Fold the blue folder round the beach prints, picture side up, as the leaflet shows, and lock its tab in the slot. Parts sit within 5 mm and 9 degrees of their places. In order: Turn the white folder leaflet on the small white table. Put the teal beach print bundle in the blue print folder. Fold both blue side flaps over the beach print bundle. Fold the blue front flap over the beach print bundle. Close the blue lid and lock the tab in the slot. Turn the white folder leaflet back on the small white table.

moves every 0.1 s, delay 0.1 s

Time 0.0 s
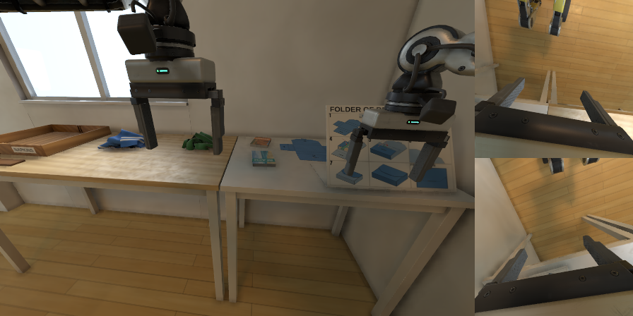C524 R577545322500600500402500520110e607502258 L481527313500600500402500520110e418486280

hold
R500498500 L500498500
R500494500e500494500 L500494500e500494500
R500489500e500488500 L500489500e500488500
R500484500e500483500 L500484500e500483500
R500479500e500481500 L500479500e500480500
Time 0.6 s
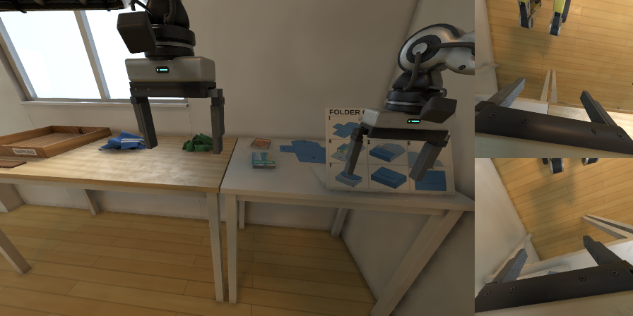C524 R577545322500600500402500520110e607502258 L481526313500600500402500520110e418487280

R500474500e499478500 L500474500e501478500
R500476500e499478500 L500475500e501478500
R500479500e500479500 L500479500e500479500
R500479500e500479500 L500479500e500479500
R500478500e500479500 L500479500e500479500
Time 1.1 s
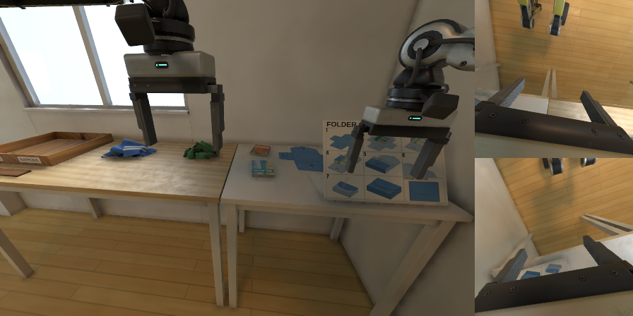C524 R577543322500600500402500520110e607502258 L481525313500600500402500520110e419487279

R500478500e500479500 L500479500e500479500
R500481500e500479500 L500481500e500479500
R500481500e500479500 L500480500e500480500
R500480500e500480500 L500479500e500480500
R500479500e500480500 L500480500e500480500
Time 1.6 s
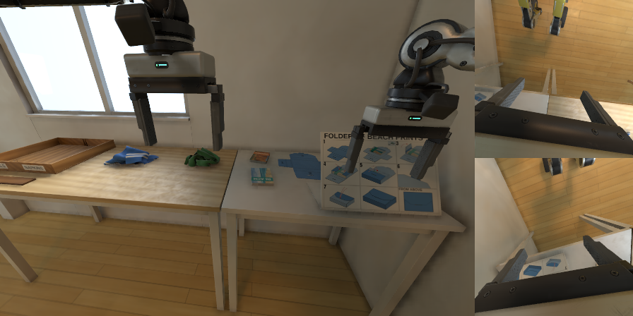C524 R577543322500600500402500520110e607501258 L481525313500600500402500520110e419485279

R500480500e500480500 L500481500e500480500
R500481500e500480500 L500481500e500480500
R500481500e500480500 L500480500e500480500
R500480500e500480500 L500480500e500480500
R500480500e500480500 L500480500e500480500
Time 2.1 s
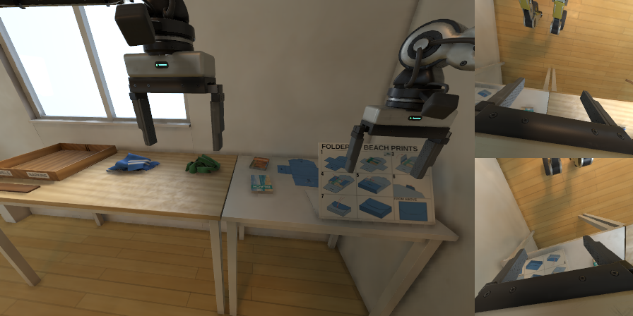C524 R577543322500600500402500520110e607502258 L481525313500600500402500520110e419486279

R500481500e501481500 L500481500e500480500
R500484500e501481500 L500484500e499481501
R501489500e502485500 L500489500e498485501
R500495500e501492500 L500495500e499492500
hold
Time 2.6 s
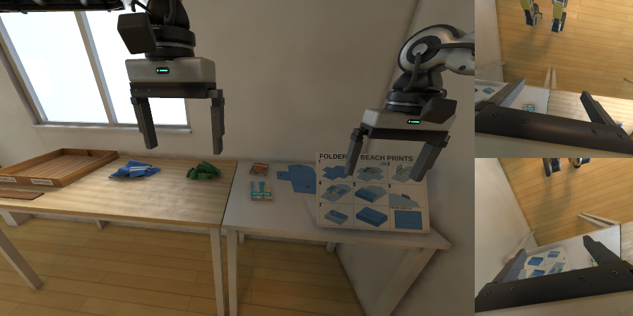C524 R577545322500600500402500520110e607502258 L481527313500600500402500520110e418486280

hold
R500499500
hold
hold
B504500495
B514500484
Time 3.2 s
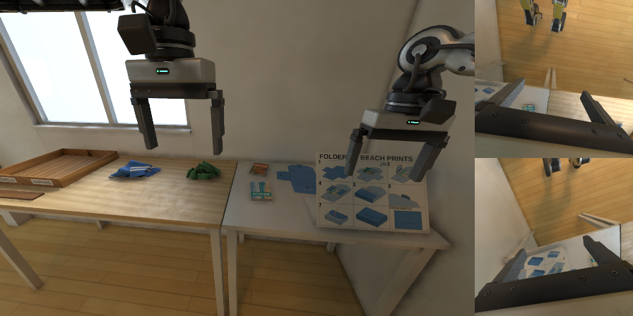C524 R577545322500600500402500520110e607502258 L481527313500600500402500520110e418486280

B527499471
R502502502 L502501503 B539498458
B548498446
B556497438
R501500500 B561497433
